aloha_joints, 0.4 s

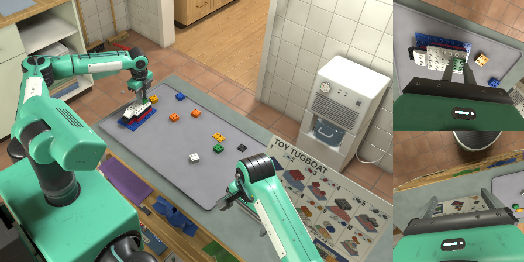R joints 100 65 -77 131 -72 103 -111, 404 -277 255, 0 0 -100, 0 100 0, 110. L joints 90 63 -98 85 91 -82 -57, 620 480 76, 0 0 -100, 98 20 0, 25. Torso joints 597. Base. Camera -74 -566 1158, 49 50 -72, 72 -69 1
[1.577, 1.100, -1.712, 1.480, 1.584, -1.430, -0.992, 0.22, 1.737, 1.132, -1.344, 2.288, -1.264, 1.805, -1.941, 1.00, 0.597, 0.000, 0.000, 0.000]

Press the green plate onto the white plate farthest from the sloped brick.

[1.562, 1.094, -1.715, 1.471, 1.583, -1.419, -0.995, 0.10, 1.737, 1.128, -1.345, 2.283, -1.264, 1.806, -1.942, 1.00, 0.597, 0.000, 0.000, 0.000]
